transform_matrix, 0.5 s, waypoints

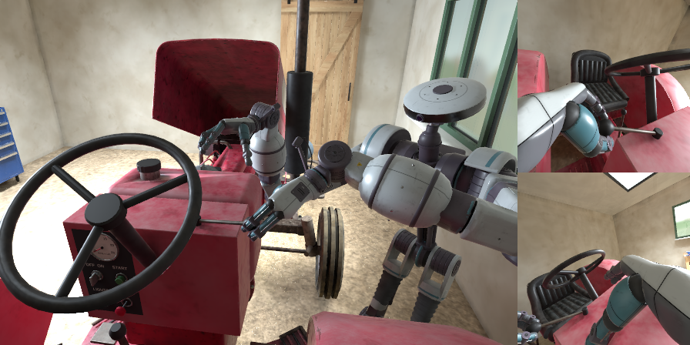R 742 -283 142, 56 59 -58, 83 -41 39, 119, tips 21 -14 152, 30 130 154, 6 130 155. L 823 -30 53, 42 -55 -73, -83 -55 -6, 35, tips 22 -29 153, 30 -86 155, 6 -83 154. Camera 1223 530 488, -55 -74 -40, -80 59 0
right matrix: 0.009 0.827 0.562 0.742 0.697 -0.408 0.589 -0.283 0.717 0.387 -0.580 0.142; gripper: 0.119; thumb: 0.021 -0.014 0.152; index: 0.030 0.130 0.154; middle: 0.006 0.130 0.155
left matrix: 0.367 -0.832 0.416 0.823 -0.631 -0.551 -0.546 -0.030 0.683 -0.062 -0.727 0.053; gripper: 0.035; thumb: 0.022 -0.029 0.153; index: 0.030 -0.086 0.155; middle: 0.006 -0.083 0.154

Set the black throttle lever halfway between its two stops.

right matrix: 0.008 0.827 0.562 0.742 0.697 -0.408 0.590 -0.283 0.717 0.387 -0.580 0.143
left matrix: 0.367 -0.832 0.416 0.824 -0.631 -0.551 -0.546 -0.032 0.684 -0.063 -0.727 0.052; gripper: 0.012; thumb: 0.023 -0.051 0.148; index: 0.030 -0.071 0.151; middle: 0.006 -0.073 0.152
